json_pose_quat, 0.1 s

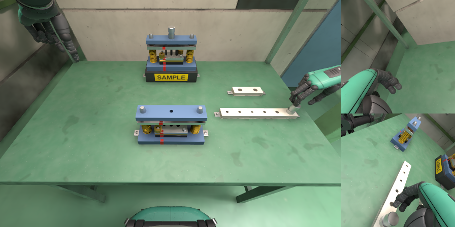R 491 -484 85, 0 -1 -100, 1 100 -1, 40, tips 15 20 125, 23 74 125, 6 74 125, -10 40 66, -22 39 59. L 521 284 261, -1 1 -100, -71 -71 0, 62, tips 15 -8 124, 23 -85 125, 6 -86 126, -10 -40 66, -21 -39 60. Base. Head 0 44. Camera 137 0 465, 62 0 -78, 0 -100 0
{"right": {"position": [0.491, -0.484, 0.085], "rotation": [0.001, 0.005, 1.000, -0.003], "gripper": 0.040, "thumb": [0.015, 0.020, 0.125], "index": [0.023, 0.074, 0.125], "middle": [0.006, 0.074, 0.125], "ring": [-0.010, 0.040, 0.066], "little": [-0.022, 0.039, 0.059]}, "left": {"position": [0.521, 0.284, 0.261], "rotation": [0.002, -0.924, 0.383, 0.005], "gripper": 0.062, "thumb": [0.015, -0.008, 0.124], "index": [0.023, -0.085, 0.125], "middle": [0.006, -0.086, 0.126], "ring": [-0.010, -0.040, 0.066], "little": [-0.021, -0.039, 0.060]}, "base": [0.000, 0.000, 0.000], "head": [0.001, 0.771]}

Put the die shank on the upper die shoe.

{"right": {"position": [0.494, -0.481, 0.084], "thumb": [0.015, 0.020, 0.124], "ring": [-0.010, 0.041, 0.066], "little": [-0.021, 0.039, 0.059]}, "left": {"thumb": [0.015, -0.008, 0.125], "middle": [0.006, -0.085, 0.126]}}
